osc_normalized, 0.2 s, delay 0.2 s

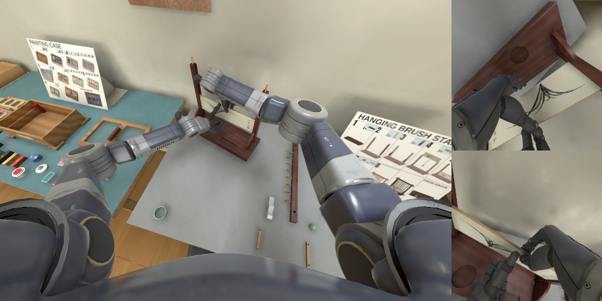R 665 -13 169, -1 -1 -100, 82 -57 0, 2, tips 15 37 125, 24 53 126, 7 54 125, -10 42 56, -22 41 51. L 659 32 135, 82 -57 1, -1 0 100, 96, tips 16 12 123, 21 -106 124, 4 -106 125, -13 -107 122, -28 -104 102. Base. Head 0 57. Camera 105 1 675, 54 0 -84, 0 -100 0

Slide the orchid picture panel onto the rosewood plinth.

[0.000, 0.000, 0.000, 0.000, 0.000, 0.000, 0.99, 0.000, 0.000, 0.000, 0.000, 0.000, 0.000, 0.000, 0.000, 0.000, 0.000, 0.000, 0.000, 0.000, 0.000, 0.000, -0.067, 0.044, 0.000, 0.000, 0.000, 0.000, -1.00, 0.000, 0.000, 0.000, 0.000, 0.000, 0.000, 0.000, 0.000, 0.000, 0.000, 0.000, 0.000, 0.000, 0.000, 0.000, 0.000, 0.000, 0.000, 0.000, 0.000]
